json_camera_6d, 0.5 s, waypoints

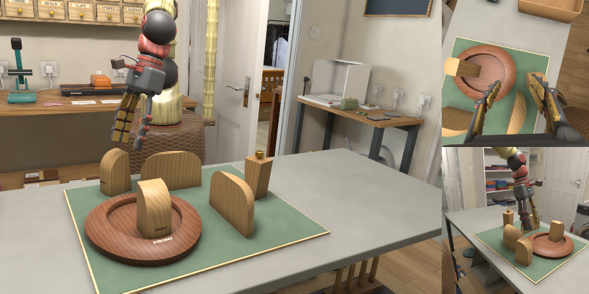R -225 -21 886, -27 96 8, -70 -25 67, 72. Base. Camera 453, 6 -95 -32
{"arm": {"position": [-0.225, -0.021, 0.886], "rotation": [-0.657, -0.130, -0.743, -0.702, -0.254, 0.665], "gripper": 0.072}, "base": [0.000, 0.000, 0.000]}

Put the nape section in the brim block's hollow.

{"arm": {"position": [-0.260, -0.031, 0.951], "rotation": [-0.598, -0.109, -0.794, -0.757, -0.247, 0.605], "gripper": 0.072}, "base": [0.000, 0.000, 0.000]}
